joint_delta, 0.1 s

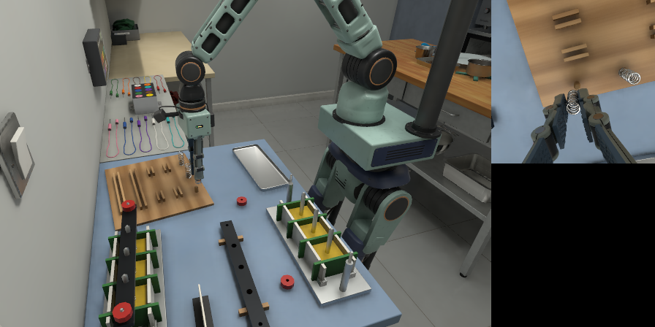R joints -3 34 -5 106 5 39 -13, 514 -7 86, 2 1 -100, 14 -99 0, 17. Torso joints 440. Base. Camera 615 760 586, -25 -81 -53, -96 30 1

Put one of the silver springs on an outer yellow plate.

R477443518559481497477495 B500500500
